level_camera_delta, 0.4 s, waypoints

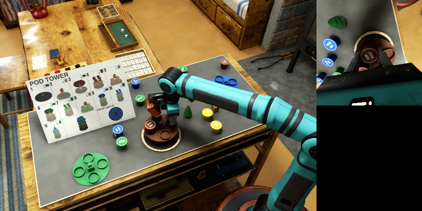R 34 978 794, 0 100 0, 14 0 -99, 50. Camera 1097, -2 75 66, 100 2 0

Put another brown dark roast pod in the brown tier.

R500506500500500500515
